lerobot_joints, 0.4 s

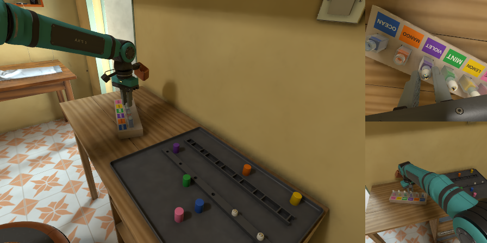R joints -14 6 102 0 72 -2, 687 155 870, 0 0 -100, -27 96 0, 21. Camera 289 -605 1278, 60 61 -51, 73 -68 5
{"j1.pos": -13.9, "j2.pos": 6.0, "j3.pos": 102.4, "j4.pos": -0.2, "j5.pos": 71.6, "j6.pos": -1.6, "grip.pos": 19}

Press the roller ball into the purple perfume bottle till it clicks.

{"j1.pos": -13.9, "j2.pos": 5.7, "j3.pos": 101.0, "j4.pos": -0.2, "j5.pos": 73.3, "j6.pos": -1.7, "grip.pos": 19}
